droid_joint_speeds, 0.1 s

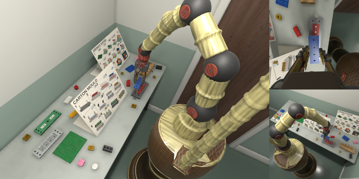R joints 24 9 40 100 1 31 50, 466 -194 158, -1 1 -100, -97 -26 1, 39. Torso joints 303. Base. Camera 99 542 993, 31 -58 -75, -81 -58 11

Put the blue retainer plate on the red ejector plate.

[0.28, 0.33, 0.02, -0.28, 0.01, -0.07, -0.05, 0.77, 0.000, 0.000, 0.000, 0.00]
